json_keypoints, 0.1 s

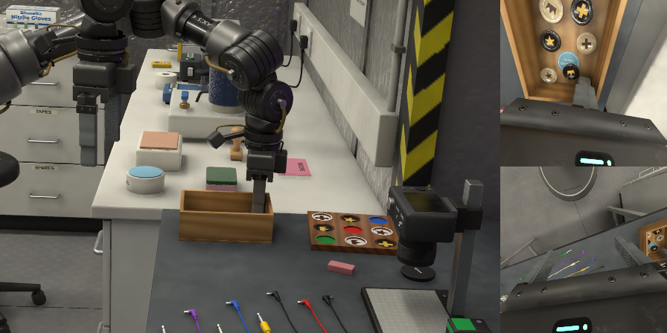R 382 61 231, 0 0 -100, 0 100 0, 110. L 582 385 29, 0 0 -100, -5 100 0, 0. Camera 679 -1018 576, -8 95 -31, 99 10 6
{"right": {"points": [381.7, 60.6, 350.9, 381.7, -4.5, 230.9, 381.6, 125.5, 230.8]}, "left": {"points": [581.8, 384.6, 149.1, 581.2, 394.7, 29.1, 582.3, 374.7, 29.1]}}

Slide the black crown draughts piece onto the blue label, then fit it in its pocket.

{"right": {"points": [381.7, 60.6, 350.9, 381.6, -4.5, 230.9, 381.6, 125.5, 230.8]}, "left": {"points": [578.4, 376.3, 149.8, 577.9, 386.5, 29.8, 578.9, 366.1, 29.8]}}
